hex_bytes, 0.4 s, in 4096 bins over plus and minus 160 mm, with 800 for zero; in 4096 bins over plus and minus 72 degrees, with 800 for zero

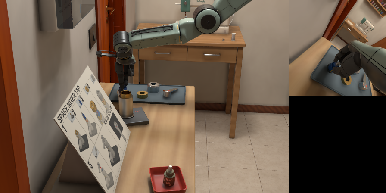R -96 728 1782, 0 100 0, 9 0 100, 16, tips 20 39 148, 31 73 150, 8 73 150, -13 48 74. Base. Camera 790, 0 41 91, 100 0 0

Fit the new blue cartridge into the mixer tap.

804802779800800800FEF8028117FD8008008008008008008008147C5800800800
